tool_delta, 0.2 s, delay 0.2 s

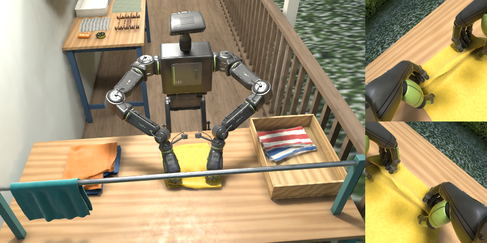R -62 1289 1057, 13 99 12, 25 8 -96, 34, tips 15 22 125, 21 71 126, 4 72 125, -12 72 122, -28 75 110. L 91 1288 1068, -14 98 12, 14 -10 99, 39, tips 15 -21 124, 21 -75 126, 4 -75 125, -12 -74 122, -28 -76 109. Base. Camera 2119, -2 66 75, 100 3 0

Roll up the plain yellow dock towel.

R498504499487498499479t501513497i500493498m500496499r500493500l500492500 L499495498514497501481t500492499i500508499m500506499r500507500l500506500
